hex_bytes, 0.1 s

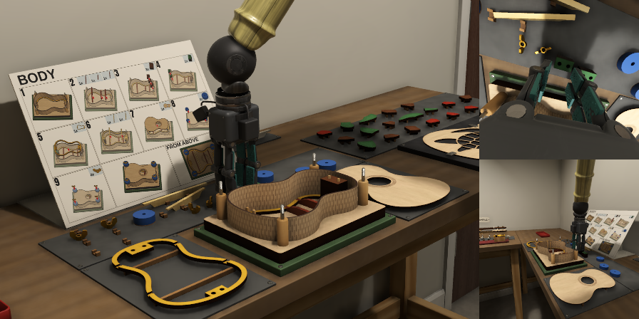R -25 505 1321, 0 100 0, 74 0 67, 37. Base. Camera 1437, -1 33 94, 100 4 0

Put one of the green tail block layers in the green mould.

8017FC828800800800AA4800800800
